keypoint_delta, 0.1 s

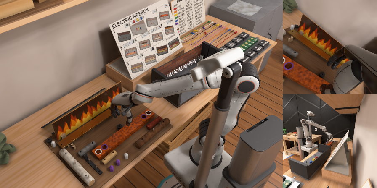R -101 1058 950, -1 100 2, -72 -2 70, 66, tips 22 23 177, 33 110 178, 9 110 178, -14 57 94, -30 55 85. Base. Camera 1199, 0 68 73, 100 0 0

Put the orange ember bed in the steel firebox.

R492542484507497491499501496t500499500i500499500m500500500r500500500l501500500 B500500500
